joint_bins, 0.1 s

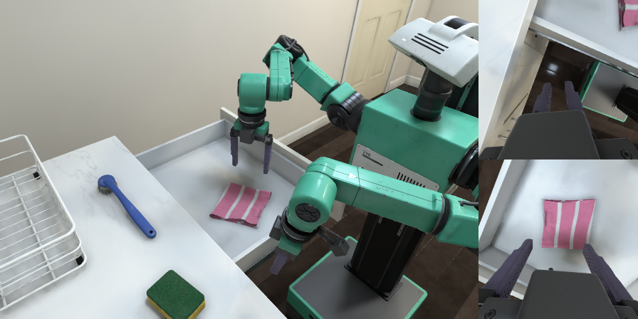R joints -15 116 37 123 122 -91 17, 384 -270 944, 0 0 -100, 47 -88 0, 80. L joints 105 17 -92 80 107 -82 1, 523 -22 899, 4 -21 -98, -89 -46 6, 20. Torso joints 614. Camera 849 239 1500, -50 -61 -62, -77 64 0

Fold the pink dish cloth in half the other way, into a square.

done
